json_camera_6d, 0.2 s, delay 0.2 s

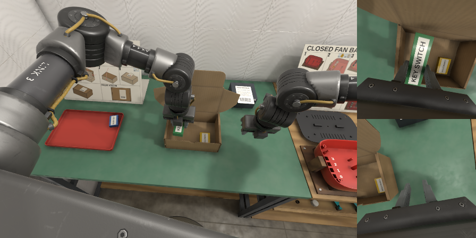R 272 50 667, 2 34 94, 100 7 -5, 31. L 5 21 707, 2 45 90, 99 14 -9, 39. Base. Head 14 54. Camera 692, 0 -59 -81
{"right": {"position": [0.272, 0.050, 0.667], "rotation": [0.077, -0.940, 0.333, 0.997, 0.065, -0.047], "gripper": 0.031}, "left": {"position": [0.005, 0.021, 0.707], "rotation": [0.164, -0.885, 0.436, 0.986, 0.137, -0.094], "gripper": 0.039}, "base": [0.000, 0.000, 0.000], "head": [0.244, 0.944]}

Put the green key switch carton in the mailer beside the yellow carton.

{"right": {"position": [0.271, 0.050, 0.667], "rotation": [0.077, -0.940, 0.332, 0.997, 0.066, -0.047], "gripper": 0.031}, "left": {"position": [0.060, 0.023, 0.708], "rotation": [0.100, -0.895, 0.435, 0.995, 0.082, -0.061], "gripper": 0.037}, "base": [0.000, 0.000, 0.000], "head": [0.244, 0.942]}
